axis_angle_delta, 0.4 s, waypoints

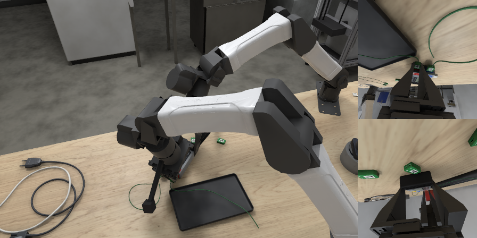R 484 91 24, 13 67 -74, -98 19 0, 64. L 488 213 22, -9 -43 -90, 98 -18 -1, 15. Camera 321 612 627, 24 -70 -67, -95 -30 -3

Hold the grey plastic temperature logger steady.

right position: -0.1 0.0 0.0; rotation: 0.17 0.61 -0.78 0.7; gripper: 5.3
left position: 0.0 -0.3 0.0; rotation: 0.63 0.21 -0.75 0.8; gripper: 0.5
